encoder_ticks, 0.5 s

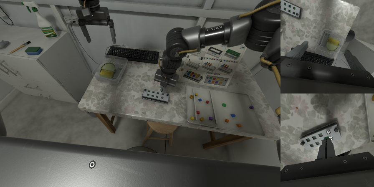R joints 104 9 -117 99 -64 10 18, 503 -88 97, -1 0 -100, -32 -95 1, 3. L joints 129 18 -127 80 -75 40 145, 588 235 325, 0 0 -100, 0 100 0, 110. Torso joints 668. Base. Camera 121 7 602, 56 5 -83, 10 -100 0
3227,2152,717,3177,1322,2160,2250,3,3514,2255,608,2959,1195,2501,3699,110,668,0,0,2048

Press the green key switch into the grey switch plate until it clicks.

3185,2020,706,3013,1336,2188,2139,0,3514,2254,608,2959,1195,2501,3700,110,668,0,0,2048
